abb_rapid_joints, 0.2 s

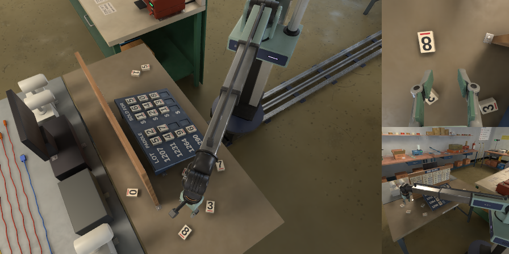R joints -5 89 254 254 -5 -79 22, 1054 69 80, 18 -6 -98, -29 -96 1, 46. Torso joints 682. Base. Camera 1271 192 1100, -47 -23 -85, -44 90 0
MoveAbsJ [-5.0,88.9,253.7,253.7,-4.6,-79.0,22.4], vmax, fine, tool0;
g_MoveTo 45.8;
Set_torso [681.6];
Set_base [0.0,0.0,0.0];

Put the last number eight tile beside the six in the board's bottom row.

MoveAbsJ [-5.7,88.1,280.4,280.5,-3.7,-78.5,20.9], vmax, fine, tool0;
